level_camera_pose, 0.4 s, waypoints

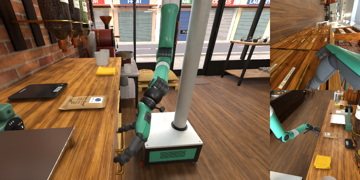R -55 395 349, -76 64 -8, 11 1 -99, 119, tips 21 -14 152, 30 130 153, 5 130 155. Camera 1182, 0 44 90, 100 1 0
R486599337424564492511501401119t500500500i500500500m500500500

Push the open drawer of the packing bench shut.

R481598337424564494508500400119m495502499
